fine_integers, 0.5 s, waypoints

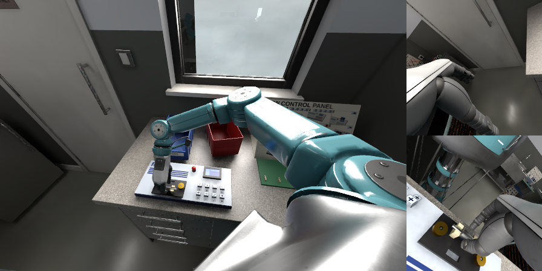R 403 -99 71, 1 0 -100, -70 71 0, 15, tips 15 25 124, 15 65 126, 7 45 63. L 419 320 352, 0 0 -100, -100 0 0, 96, tips 15 12 123, 21 -106 124, 4 -106 125. Base. Head -37 41. Camera 104 -50 566, 60 -45 -66, -60 -80 0
40344,-9927,7129,-11893,29005,40,1466,1479,2536,12436,1492,6495,12593,679,4509,6308,41934,32035,35164,22216,-22200,-5,9600,1519,1201,12309,2118,-10566,12424,411,-10619,12530,0,0,0,-6431,7191

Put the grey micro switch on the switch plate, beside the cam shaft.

34323,-18874,9401,-6046,30662,-1171,2172,1479,2136,12435,1518,7307,12510,578,4411,7358,41925,32017,35176,22218,-22202,-5,9600,1519,1201,12309,2118,-10566,12424,411,-10619,12530,-4,0,0,-6426,7190
